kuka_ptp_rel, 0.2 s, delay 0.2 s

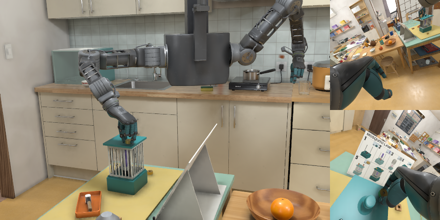R joints 95 70 -108 89 -61 48 135, 566 -364 228, -1 2 -100, 62 78 1, 11, tips 14 28 124, 15 63 125, 7 45 63, -10 43 56. L joints -17 147 -116 119 49 85 24, -17 545 332, -2 -17 -98, -99 17 0, 23, tips 15 -20 124, 15 -73 125, 7 -43 74, -10 -40 66. Torso joints 383. Base. Camera 1837 -310 644, -97 7 -23, 8 100 -3

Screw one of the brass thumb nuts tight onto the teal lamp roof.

R: PTP_REL {A1 -0.62, A2 -1.18, A3 1.66, A4 -2.58, A5 3.35, A6 4.36, A7 -7.31}
R: GRIP(15.9)
R: SET_thumb({thumb_x -1.0, thumb_y -6.5, thumb_z 0.6})
R: SET_index({index_x -0.3, index_y 5.7, index_z 0.7})
L: PTP_REL {A1 -0.02, A2 0.03, A3 0.04, A4 0.06, A5 0.01, A6 -0.02, A7 0.01}
L: GRIP(23.4)
